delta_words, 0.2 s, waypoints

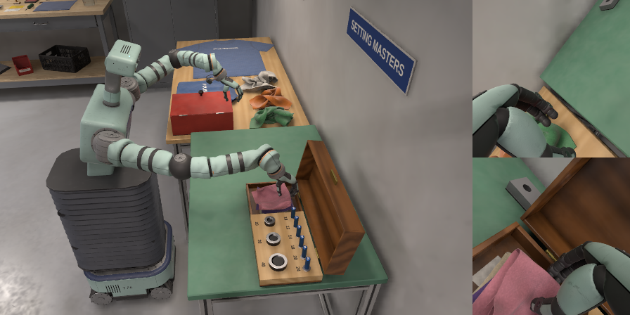R 164 951 1037, -10 99 -1, 99 10 8, 22, tips 13 22 105, 17 57 105, 4 57 105. L -33 840 1576, 1 100 0, -100 1 6, 40, tips 13 -13 104, 18 -66 105, 3 -65 105. Base. Camera 1847, -1 60 80, 100 2 0

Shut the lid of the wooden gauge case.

R right 1 up 2 open 1t500500500i500500500m500500500 L right 0 close 1t500500500i500500500m500500500
